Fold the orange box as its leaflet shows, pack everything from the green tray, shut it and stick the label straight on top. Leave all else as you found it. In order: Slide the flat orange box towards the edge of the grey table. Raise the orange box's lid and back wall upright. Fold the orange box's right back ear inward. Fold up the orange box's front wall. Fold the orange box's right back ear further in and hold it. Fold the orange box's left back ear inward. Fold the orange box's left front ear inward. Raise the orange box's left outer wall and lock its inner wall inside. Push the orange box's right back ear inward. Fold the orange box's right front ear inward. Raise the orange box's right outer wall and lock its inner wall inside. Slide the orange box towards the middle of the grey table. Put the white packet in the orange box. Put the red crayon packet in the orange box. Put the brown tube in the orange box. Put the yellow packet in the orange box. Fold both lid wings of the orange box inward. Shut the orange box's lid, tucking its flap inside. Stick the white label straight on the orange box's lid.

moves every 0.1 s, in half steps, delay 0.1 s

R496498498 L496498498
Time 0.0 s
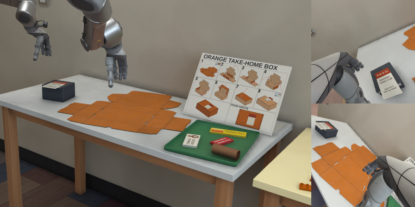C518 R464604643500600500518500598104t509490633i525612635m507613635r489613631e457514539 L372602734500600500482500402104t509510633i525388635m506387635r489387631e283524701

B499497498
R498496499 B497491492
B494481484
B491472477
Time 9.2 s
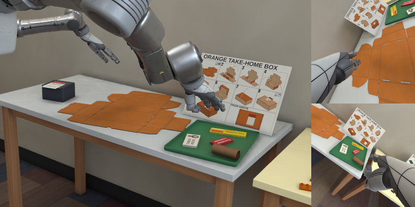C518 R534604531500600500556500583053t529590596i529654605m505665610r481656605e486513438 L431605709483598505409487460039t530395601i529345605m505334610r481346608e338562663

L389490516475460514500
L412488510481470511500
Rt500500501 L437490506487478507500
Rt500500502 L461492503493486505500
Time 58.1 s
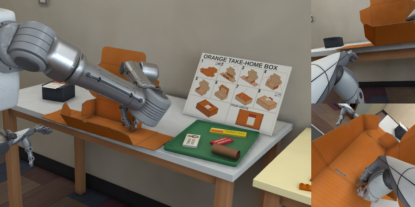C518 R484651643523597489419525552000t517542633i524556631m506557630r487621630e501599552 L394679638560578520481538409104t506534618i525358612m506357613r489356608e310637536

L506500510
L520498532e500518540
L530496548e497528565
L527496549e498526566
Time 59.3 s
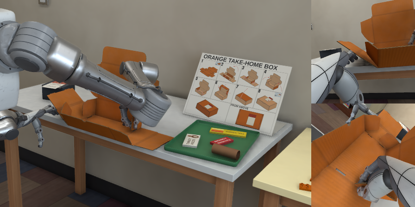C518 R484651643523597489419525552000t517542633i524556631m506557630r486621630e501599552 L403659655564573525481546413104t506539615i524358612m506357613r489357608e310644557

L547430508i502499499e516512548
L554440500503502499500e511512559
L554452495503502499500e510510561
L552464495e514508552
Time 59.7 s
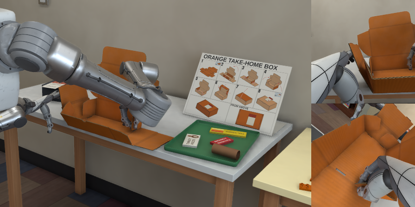C518 R484651643523597489419525552000t517542633i524556631m506557630r486622630e501599552 L412646656565571527481549415104t506539615i525357611m506357613r489357608e313646564

L546478498e515506550
L538490512e512504557
L529498519i502500501e505502556
L515500514
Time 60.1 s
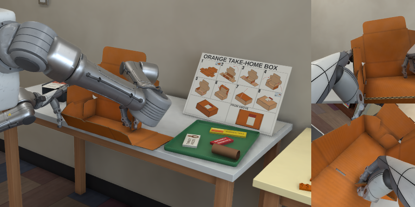C518 R484651643523597489419525552000t517542633i524556631m506557630r486622630e501599552 L421641656565571527481550415104t506539615i525357611m506357613r489357608e316648575

hold
Li501501501
Li500501501
L501500503i500504504m500504503r500503503
L502496510i499508507m500507507r500506506e494500526
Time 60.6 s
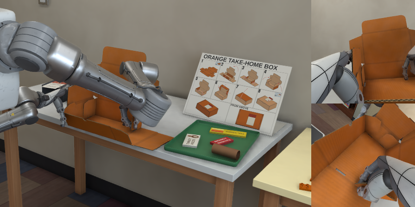C518 R484651643523597489419525552000t517542633i524556631m506557630r486622630e501599552 L423641658566571527481550415104t506539615i525357611m506357613r489357608e316648579

R502528492487500494500 L502492514501502503500i500511510m500510509r500509509e488498543
R502530492487500496500 L501490516i500511510m500511509r500510509e488496547
R502530492487500496500 L501488516501502503500i500512509m500511508r500511509e489496544
R502530492487500496500 L503490517i500512508m500510508r500511508e495496538
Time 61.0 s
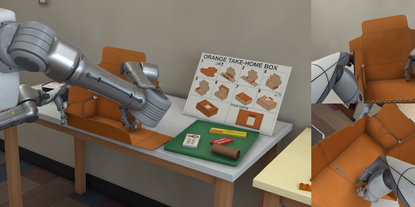C518 R484651643522597490418524552000t517542633i524556631m506557630r485622630e501599552 L423639661565571527480550416104t506539615i524368623m506370624r489368619e314647587

R502530492487500496500 L503490517501502503500i501512508m500510508r500511507
R502530492487500496500 L503490517i501511508m500511507r500511507
R502530492487500496500 L504488515503502504500m500506503
R501528494487500496500 L505490512504502506500i500506503m500506503e509498518
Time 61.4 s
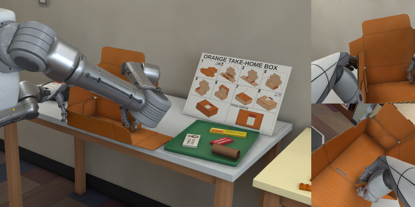C518 R484651643521597491418523553000t517542633i524556631m506557630r485621630e501599551 L423637664564572527479550416104t506539615i525380631m506381633r489381628e314647592

R501528494 L509490504508504515500t500497502i500505501m500502500r500505502e514498521
R501528494487500494500 L519488494515508528500t499495503i500505501m500502500r500506501e521496539
L529492483520510537500t499495504m500501500r500506501e525492557
R502528492 L538500472521514544500t499496503i502503502m500502501e531488563
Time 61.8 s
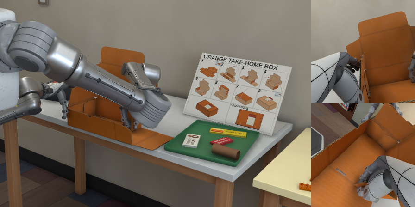C518 R484651643520598492418521553000t517542633i524556631m506557630r485621630e501600551 L425635664555578531469553421104t506537616i522388634m506386634r489389631e317646600

L540514469521520548500t499497502r500502500e531486563
L534534472518524545500t499495503i502507502m500504501r500503500e521486557
L523542480512522535500t499494503i502508502m500505501r500505500e506488546
L511528492504512520500t499494503m500505500r500502500e502492528
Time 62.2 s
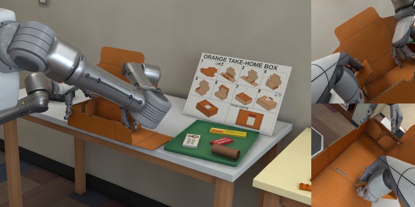C518 R484651643520598492418521553000t517542633i524556631m506557630r485621630e501600551 L432639659534587537443550434104t506533620i523390635m506390635r489393631e322643610

Lt499494503i501502501m500499500r500493500
Lt499495503i500505501m500504500r500502500
L500502500t499496502i500507500
Lt499497501r500506500
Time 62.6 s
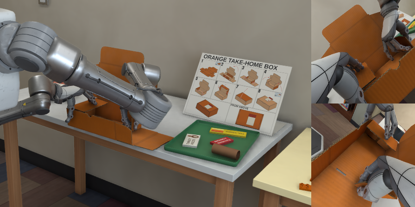C518 R484651643520598492418521553000t517542633i524556631m506557630r485621630e501600551 L432641658530588536439547437104t507527623i524394636m506392635r489394631e322643612

Lt499498501r500503500
Lt499500500i500502500
L499502502501502503500t499500501r500502500
L495512502505512512500t499500501
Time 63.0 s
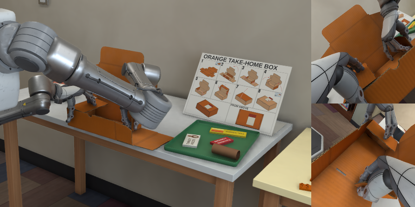C518 R484651643520598492418521553000t517542633i524556631m506557630r485621630e501600551 L432641658530588536439547437104t507526624i524397636m506394635r489398631e322643612

L490520502512522521500t499498501i500493499m500493499r500485499
L486516506509532527500t499497501m500494499
L485504508504538529500t501490505i501488498m501491499r500488498
L486496511500542527500i501491498m501494499r500497499
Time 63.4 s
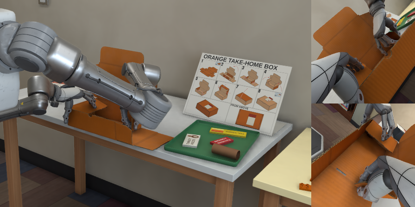C518 R484651643520598492418521553000t517542633i524556631m506557630r485622630e501600551 L430644659524589538425542449104t507523627i524391635m506388635r489386631e317639620

L488496512498542526500i501494498m501496499
L489496517499544524500r500501500e470424601
L493498519501540521500e475424590
L496498513501524512500m500501500
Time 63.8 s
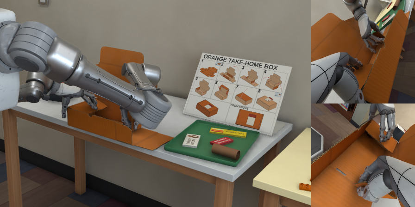C518 R484651643520598492418521553000t517542633i524556631m506557630r485622630e502600550 L427644661518593533407527475104t508513632i525382633m507382633r489383630e311627639

Li500500499
Li500501499m500502501
R500500500500500500500 L500500500500500500500i500500499
Li501501499
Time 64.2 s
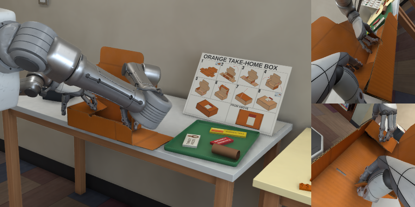C518 R484651643520598492418521553000t517542633i524556631m506557630r485622630e502600550 L427643662517593532404522485104t508513632i525383633m507383633r489384630e309621646

Rr503500498 Li501498497m500501500
Li501496496
Rr501501499 Li500496496m499501500
Li500498499m499502500
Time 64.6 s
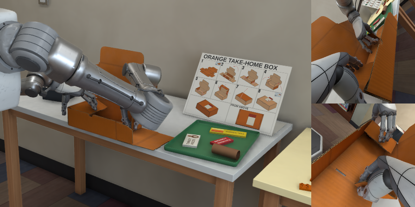C518 R484651644519598493418520553000t517542633i524556631m506557630r488621629e502600550 L427643663517593532404522485104t508513632i525383631m507383634r489384630e308621646

R500506496495500497500 Li499503503m500503501
R502518492487500494500 L497500501499502502500m500504501
R502526487484500492500 L497500505501510507500
R502528487r501498501 L496502516503528513500i500503502m500504501
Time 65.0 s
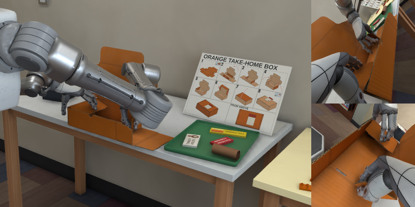C518 R485651643521597490418523552000t517542633i524557631m506557630r487623628e501599551 L426643663517593532403522487104t508513632i525382632m506383634r489384630e308619647

R501530489r501495503 L498504521505534513500i500503501
Rr502492504 L499502515502522510500m500503500
Rr503491505 L499502506500506504500i500503501m500502500
Rr503491505
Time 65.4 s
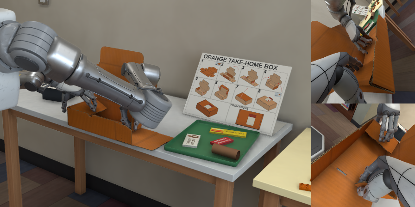C518 R484651643521597491418522553000t517542633i524556631m506557630r487623628e502600550 L426643665515594531401515504104t508513632i525384633m506386634r489384630e307610655

Rr503490505
L504502506499506502500t500497502i500504502m500502502r500503501
L511506519501524507500t501494502i500507502m500505502r500506501
R503528490482500491500 L515508532501540512500t501491502i500510502m500508501r500509501
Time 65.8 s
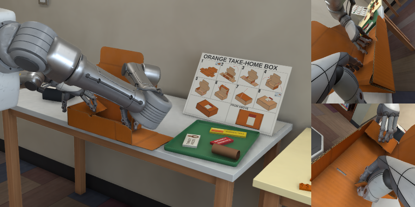C518 R484651643520598492418521553000t517542633i524556631m506557630r487623630e502600550 L426643666516594531401515505104t509512632i525385634m506386634r489385630e307610655

L519508538500548513500t502490501i500499500m500499500r500510501
L521506539500548513500t502489500r500510500
L521506539500546513500t502490500m500496500r500510500
L518506536500542513500t502490500r500511500
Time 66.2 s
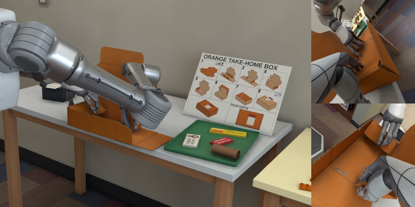C518 R484651643520598492418521553000t517542633i524557631m506558630r488623630e502600550 L430645672517595527407506536096t510499634i525386634m506388635r489397631e312592667

L513506527501532512500t502490500r500498500
L510506516500520509500t502490500
L505508507501510507500t502490500
L503510504t502489500
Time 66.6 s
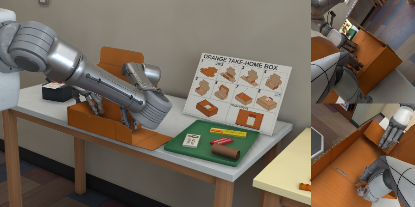C518 R484651643520598492418521553000t517542633i524557631m506558630r488623630e502600550 L432646678516596523418500557084t513486634i525385634m506387635r489399631e320580673

L502510501503500504500t500495499i500507502m500503500r499494500
L500508500503498504500t499499499
Lt499499499i500508502m500505500r500499500
L502502501t499498500
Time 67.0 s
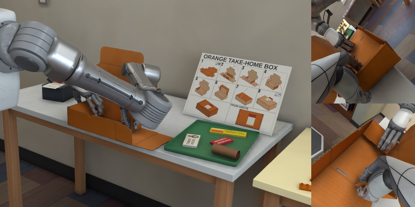C518 R484651643520598492418521553000t517542633i524557631m506558630r488623630e502600550 L432648678513596524418497558073t514478633i525389635m506389635r488393631e322581674

Lt500497500i500506501m500503500
Lt500497500m500502500r500502500
Lt500501501i499503501r500501500
Lt502486501i499498500m500517500r500517500
